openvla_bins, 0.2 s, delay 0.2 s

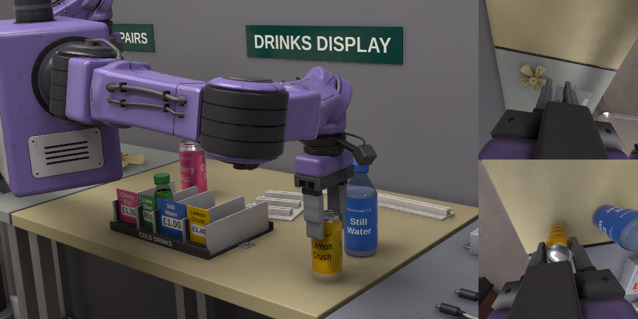R 139 106 1161, 6 97 25, 67 -22 71, 49. L -325 -180 1751, 6 96 26, -67 23 -71, 24. Base. Camera 494, -6 -97 -25

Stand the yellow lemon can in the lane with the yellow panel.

118 111 133 128 128 128 115 128 128 128 128 128 128 65 128 128 128
